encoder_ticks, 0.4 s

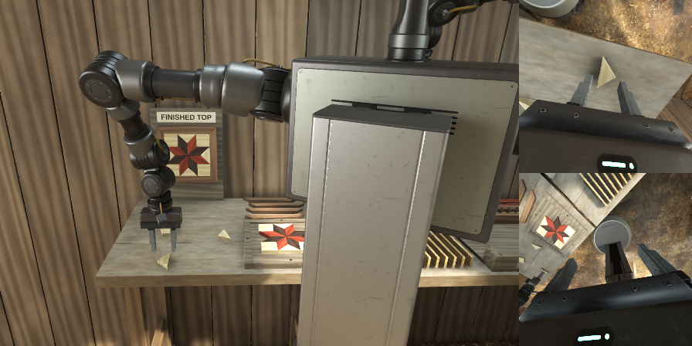R joints 131 0 -88 121 -68 36 -142, 316 13 453, 0 0 -100, 0 -100 0, 110. L joints 70 112 -136 114 -27 -14 111, 55 596 55, 0 0 -100, -52 86 0, 46. Torso joints 861. Base. Camera -673 -91 654, 83 43 -35, 46 -89 2
3539,2053,1051,3419,1274,2455,435,110,2850,3327,503,3348,1742,1884,3307,46,861,0,0,2048

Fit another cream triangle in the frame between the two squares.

3539,2052,1051,3420,1273,2455,436,110,2852,3326,487,3342,1756,1882,3311,46,861,0,0,2048
